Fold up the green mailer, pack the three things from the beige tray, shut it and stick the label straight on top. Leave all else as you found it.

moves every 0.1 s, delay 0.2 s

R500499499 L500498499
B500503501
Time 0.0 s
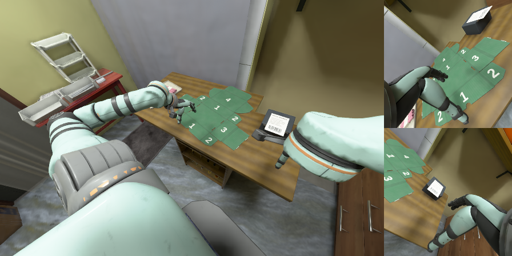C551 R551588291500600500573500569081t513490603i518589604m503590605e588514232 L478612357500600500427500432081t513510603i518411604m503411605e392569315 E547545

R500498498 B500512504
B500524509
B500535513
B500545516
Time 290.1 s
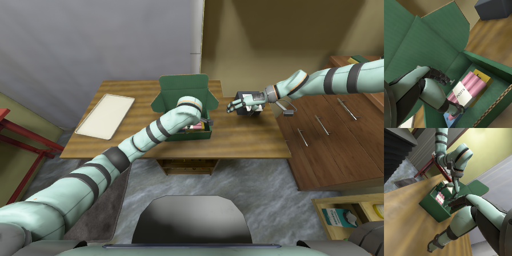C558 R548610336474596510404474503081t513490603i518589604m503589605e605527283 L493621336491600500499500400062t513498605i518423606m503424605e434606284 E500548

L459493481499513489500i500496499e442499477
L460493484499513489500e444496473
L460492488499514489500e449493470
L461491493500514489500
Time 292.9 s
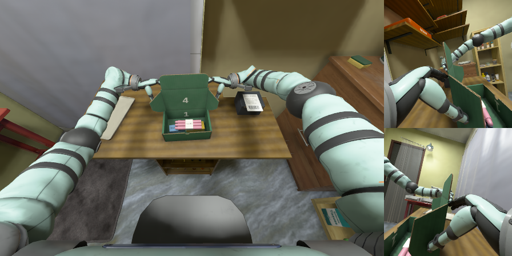C558 R513603355436560453424445534081t513490603i518589604m503589605e569561304 L468604353562565457422547459081t513510603i518411604m503411605e415590292 E500548

hold
hold
R501497496 L501498497
hold
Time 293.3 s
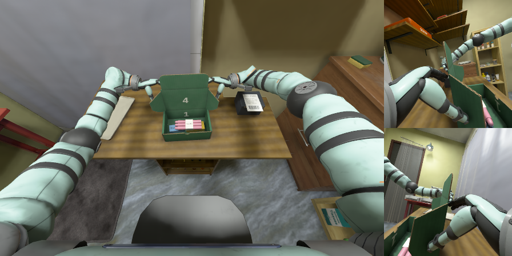C558 R514603355436560453424445534081t513490603i518589604m503589605e569561304 L468604353562565457422547459081t513510603i518411604m503411605e415590292 E500548

hold
R500498497 L500498499
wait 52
R498498496 L502498497501500500500
R490499490504498500500e498493501 L511499491503501500500
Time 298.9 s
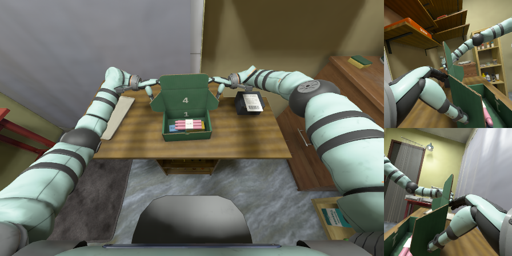C558 R514603354436560453424445534081t513490603i518589604m503589605e570560304 L468604353562565457422547459081t513510603i518411604m503411605e415591292 E500548

R482499484507497500500 L520499486505501501500
R482498483510497500500 L521499487509501501500
R486499485513498500500 L518499490512502501500
R493501486516499500500t499503501i501500500 L511501488514501501500t499496501
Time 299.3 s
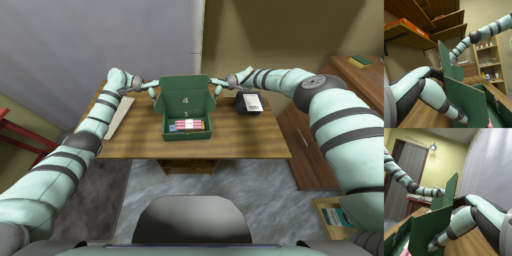C558 R509603351437563455423443529081t513488603i517589604m503589605e571556304 L473604350561568459421548462081t513512602i518411604m503411605e415594289 E500548

R498502485517499501500t499504501 L504502486517500501500
R499503485517500501500t498505502 L501503486518500501500t497495502
R499504485517500501500i502500501 L501504486517501500500t497495501
R500505486518499501500t498506502 L501505486517501500500e504517484
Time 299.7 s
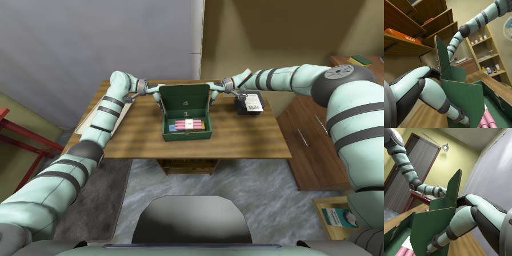C558 R506604346437572469423438514081t514487602i516590604m503589605e578550303 L477605345559576474420554474081t515513602i518411604m503411605e414600284 E500548

R501506487518499502500t498506502i503499500 L500506487518500501500t497494501
R502507487517499501500i503499500 L500507488518500501500
R502508488517499500500 L499507489517501501500
R502508489517499500500t497505501 L499507489517502502500t497496500
